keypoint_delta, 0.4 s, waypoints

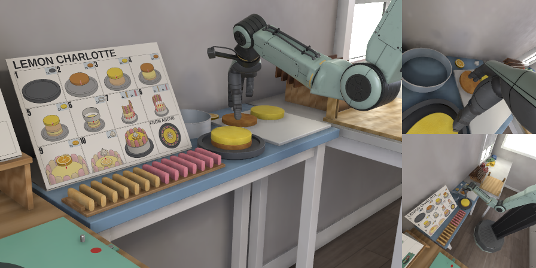R 109 405 1444, 0 100 -2, 0 2 100, 115, tips 19 -13 147, 31 124 150, 8 126 150, -14 48 80. Base. Camera 486, 1 32 95, 100 -2 0

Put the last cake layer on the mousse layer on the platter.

R516525589500501502500498502t500500501i500501500m500500500r500500500 B500500500
